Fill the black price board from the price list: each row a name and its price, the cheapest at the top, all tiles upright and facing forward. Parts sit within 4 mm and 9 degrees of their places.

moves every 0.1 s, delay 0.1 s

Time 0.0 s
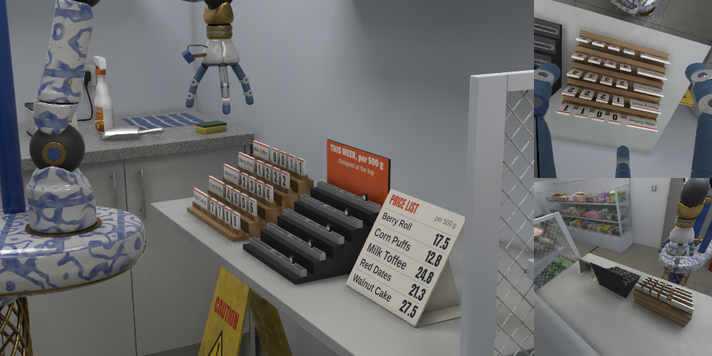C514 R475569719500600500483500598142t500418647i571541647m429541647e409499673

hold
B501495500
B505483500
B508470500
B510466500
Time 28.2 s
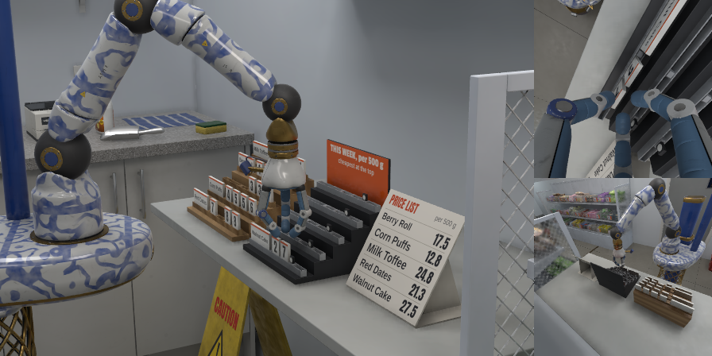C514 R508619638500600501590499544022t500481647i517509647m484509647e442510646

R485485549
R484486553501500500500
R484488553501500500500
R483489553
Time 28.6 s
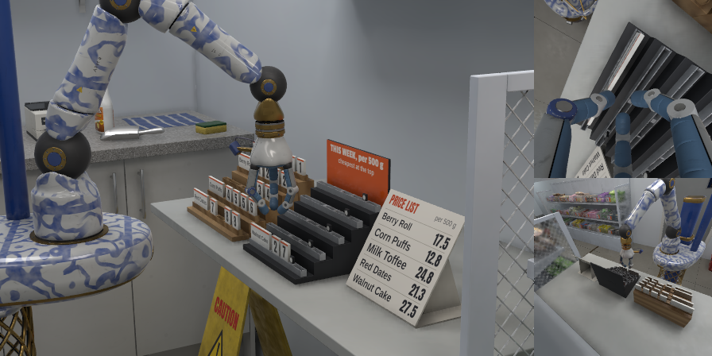C514 R503612657502600501590498544022t500481647i517509647m484509647e433505653

R483489554501500499500
R483490554
R484491553
R485493552501500500500
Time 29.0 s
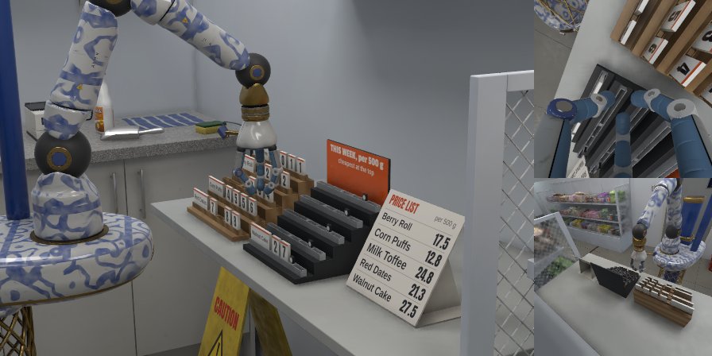C514 R495607682503600501590497544022t500481647i517509647m484509647e426503660

R485496549501500499500
R487502540
R491506530
R496509517
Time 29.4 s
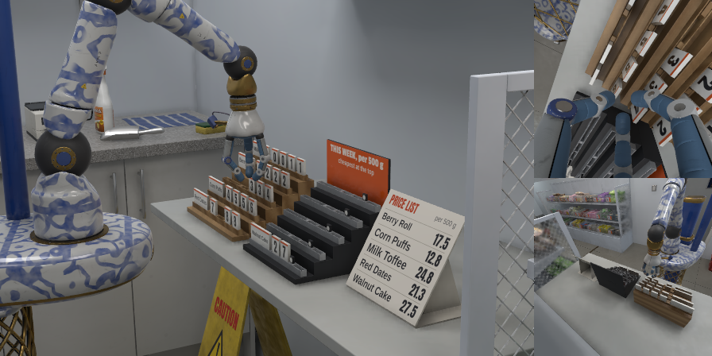C514 R489606699504600502590496544022t500481647i517509647m484509647e425503664

R498510506
R499507501
hold
hold
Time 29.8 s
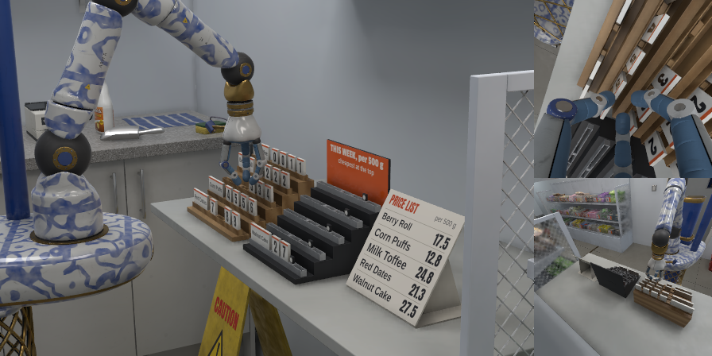C514 R488610704504600502590496544022t500481647i517509647m484509647e427504666

hold
R500504499
R500509499
R500515499
R500519500t500503500i498499500m503499500
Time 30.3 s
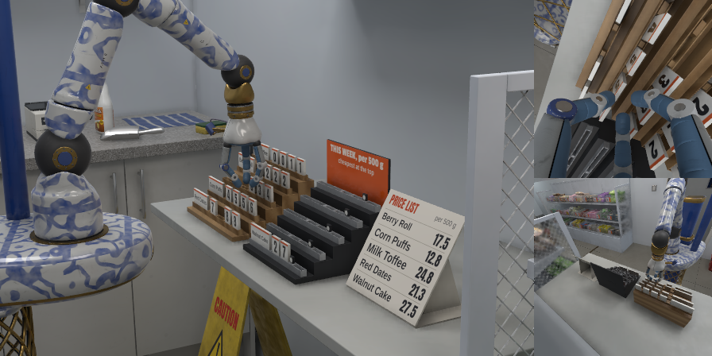C514 R488612704504600502590496544022t500481647i517509647m484509647e428504666

R499519500t500505500i496498500m505497500
R500514500t500505500i496498500
R500508499t500505500i496497500m505497500
R500504500t500505500i496497500m505497500
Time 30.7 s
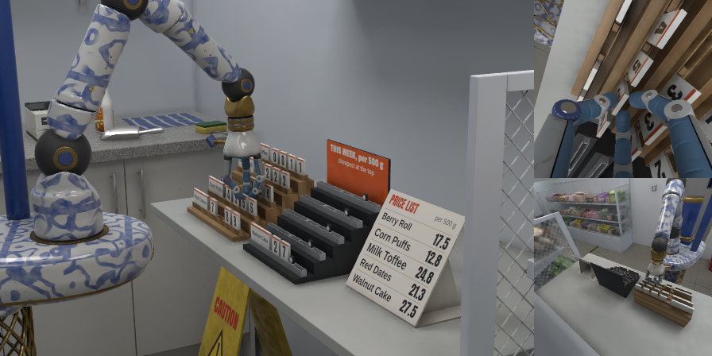C514 R488619704504600502590496544014t500485647i514508647m487507647e432506668

R500502500t500500499i495497500m503498500
Rt500499499i495497499m500500499
Ri494496499m499500499
Ri495496499
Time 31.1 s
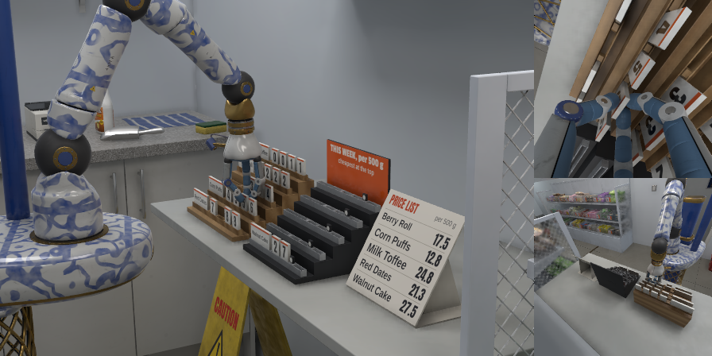C514 R488620704504600502590496544009t500486647i509506647m490506647e433506668

Rt500506498i493496496m507495497
R500499500t500518491i481488485m521487486
R500495500t500527483i471482472m531482473
R500490500t500529479i469480467m532481469
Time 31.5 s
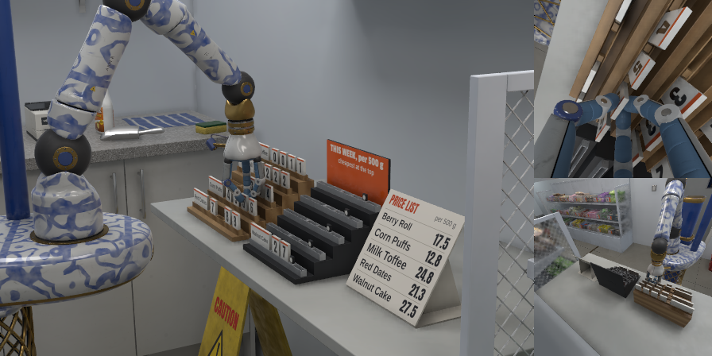C514 R488620704504600502590496544002t500488646i505504646m494504645e432506668

R500482499t500529480i469480469m532481469
R500476498
R502471493t500528481i468480468
R505469485
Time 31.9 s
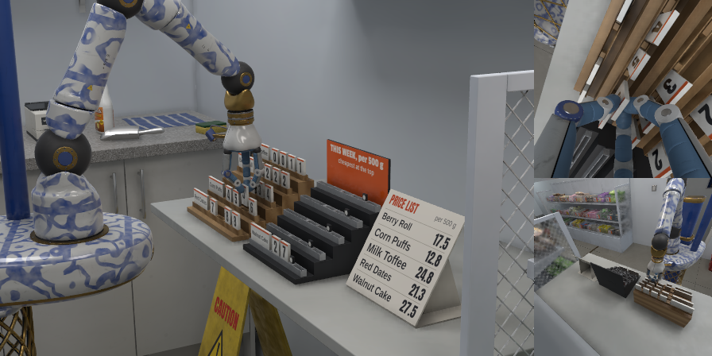C514 R488613704504600502590495544000t500489645i504504645m494504644e429504666

R510474472
R514482459
R516491451
R517496448
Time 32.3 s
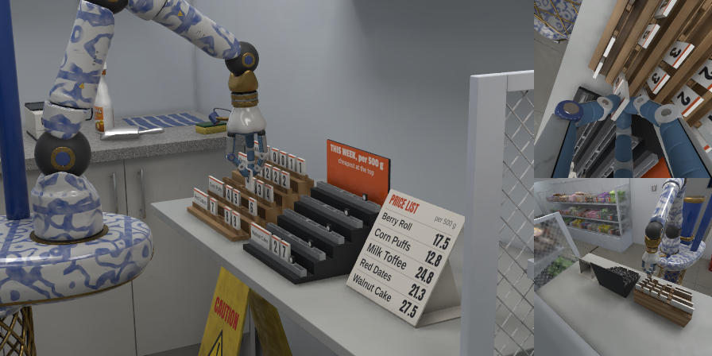C514 R492603693504600503590495544000t500489645i504504645m494504644e424502662

R518501447499500501500
R518503447
R518505447
R517507448499500500500
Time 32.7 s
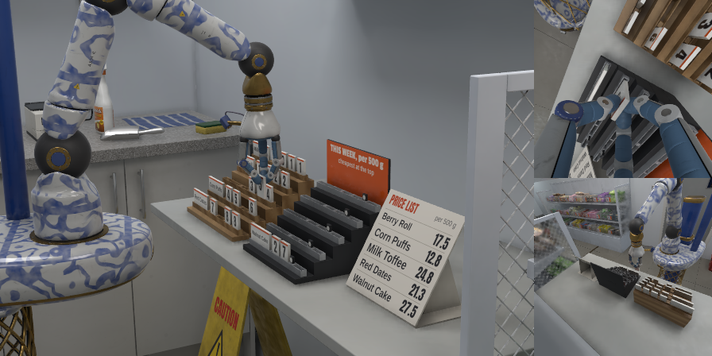C514 R499602671503600503590496544000t500489645i504504645m494504644e426502657

R518508448
R518509448499500500500
R517511448499500500500
R517513449
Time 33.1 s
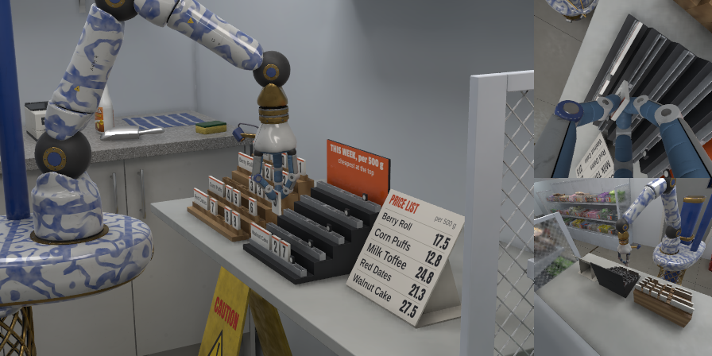C514 R507606649502600502590497544000t500489645i504504645m494504644e433505651

R517516451499500500500
R515519455
R511522466499500500500
R508524478
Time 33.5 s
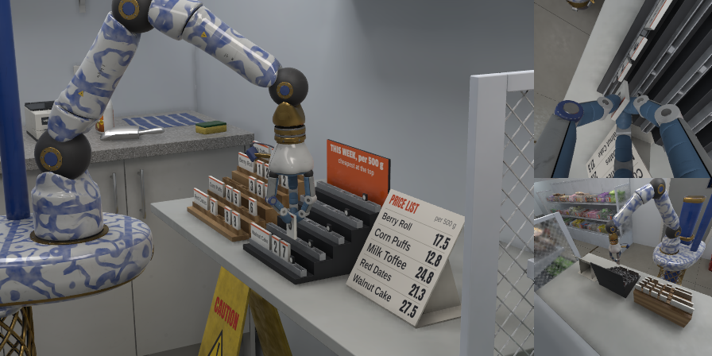C514 R513612629501600502590498544000t500489645i504504645m494504644e443511644

R504520489
R501514496
R500506500
hold
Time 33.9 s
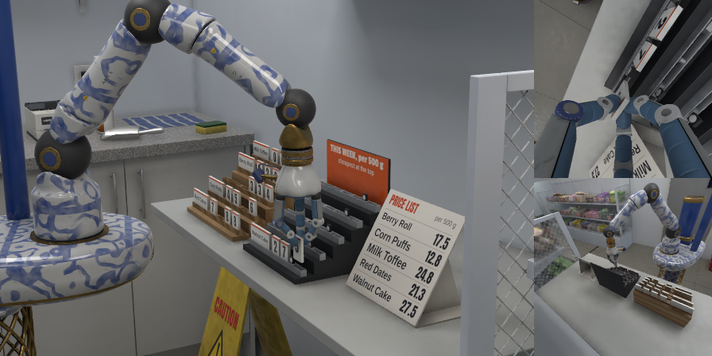C514 R516621622501600501590498544000t500489645i504504645m494504644e448515640

hold
hold
R500502501499500500500
R500505502499500501500
R500507502
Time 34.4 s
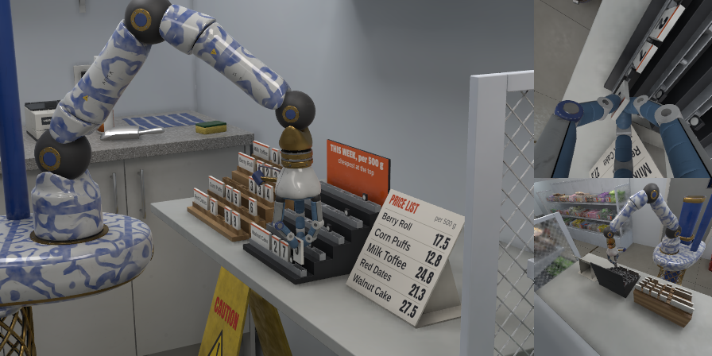C514 R516621623502600501590498544000t500489645i504504645m494504644e448515641

R500507500t500522487i475484478m525485479
R500507499t500508496i490494494m509494494
R500508500t500499500i501500500m499500500
R500507500t500499500i501500500m499500500
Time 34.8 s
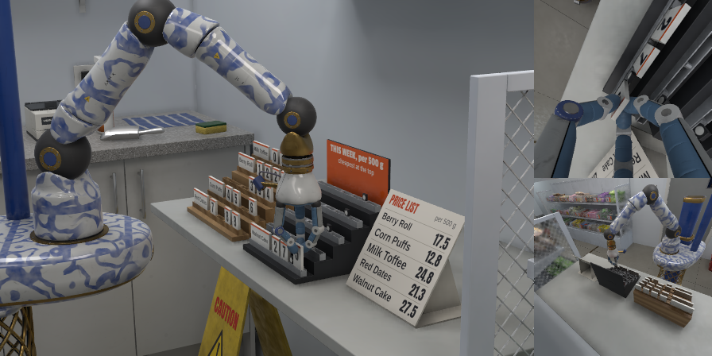C514 R516624623501600500590499544001t500488646i505504645m494504645e450517641

R500505500t500499499i501501499m499501499
Rt500499499i501501499m499501499
Rt500495499i506503500m495503500
Rt500494500i508503501m493503501
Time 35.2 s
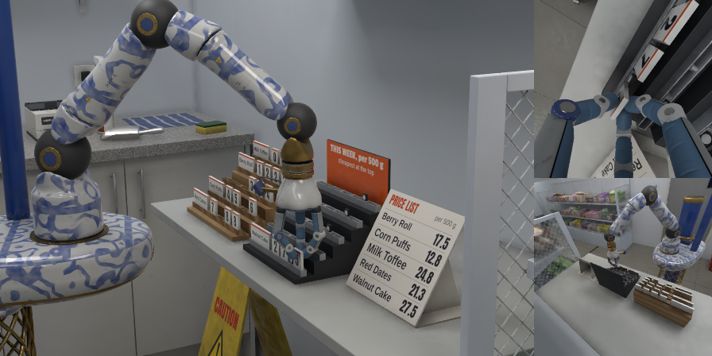C514 R516627623501600500590499544007t500485646i507506645m492506645e451517640

Rt500496501i508503501m494503502
Rt500500501m496502501
R500499500m497501501
R500495500
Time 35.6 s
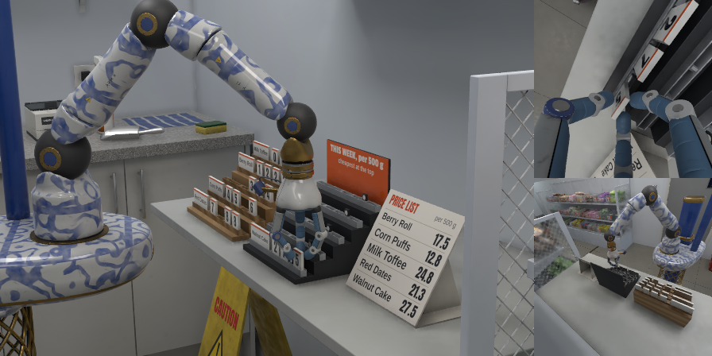C514 R516627623501600500590499544020t500480646i515509646m486509646e451517640

R499490500i501500500
R499484502
R499480506
R498480519
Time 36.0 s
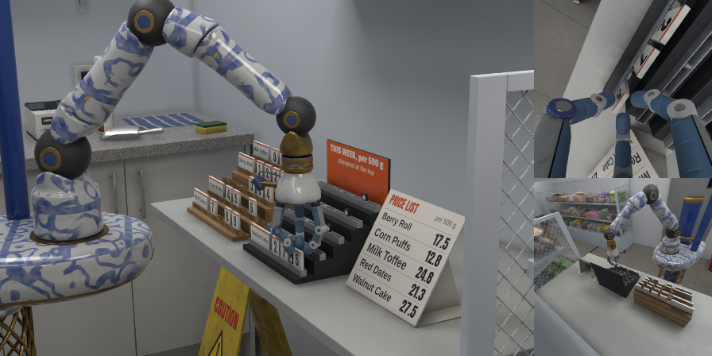C514 R515623623501600500590499544022t500481646i516509646m484510646e449516641

R496481533
R494481546
R493482552
R493483555501500500500
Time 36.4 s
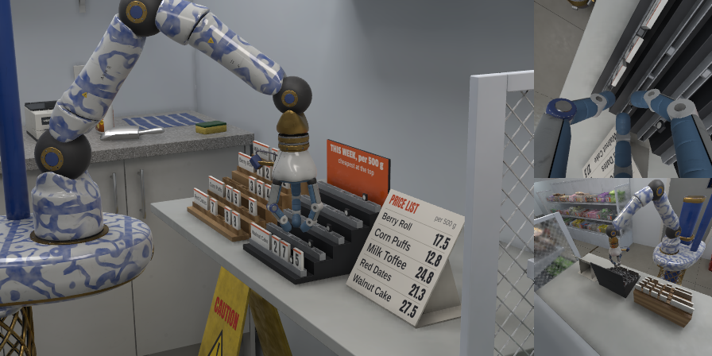C514 R514615636501600500590499544022t500481646i516509646m484510646e444511647

R492484555
R492484555501500500500
R493484556
R493485556
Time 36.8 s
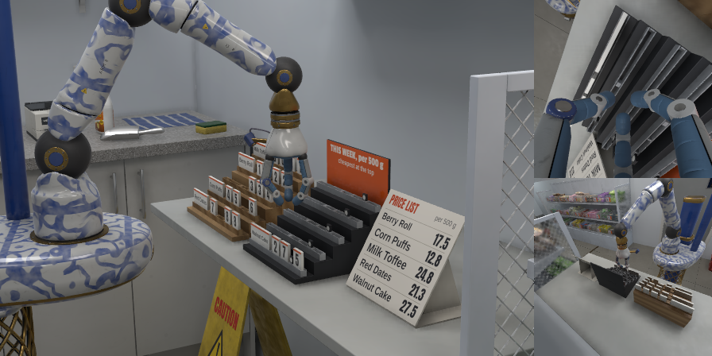C514 R511608658502600500590498544022t500481646i516509646m484510646e438507655

R493485555501500499500
R492485555
R492485556
R493486556
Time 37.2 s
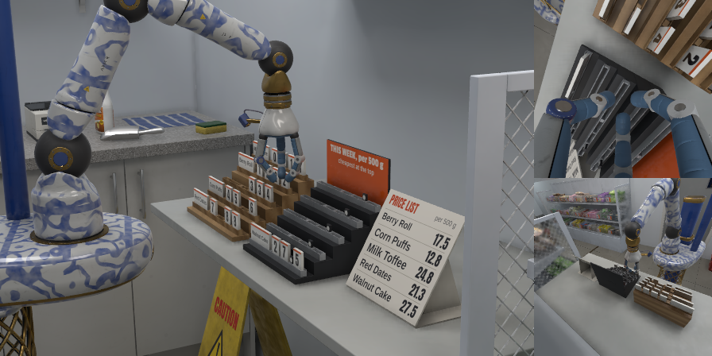C514 R508601682502600501590497544022t500481646i516509646m484510646e434506661

R493487556501500500500
R492487555
R492487555
R492487556501500499500
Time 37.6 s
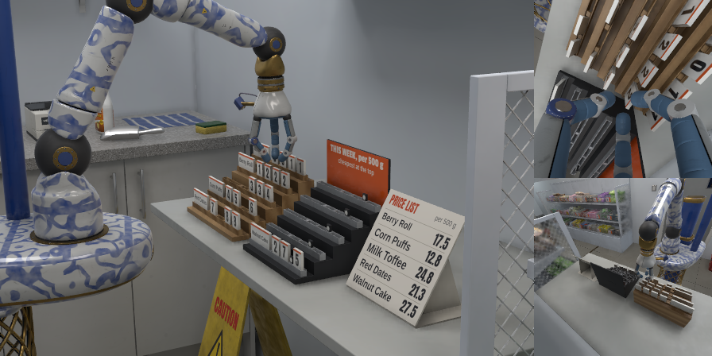C514 R504596705503600501590497544022t500481646i516509646m484510646e435507668

R493487556
R492487556
R492489556
R493491555
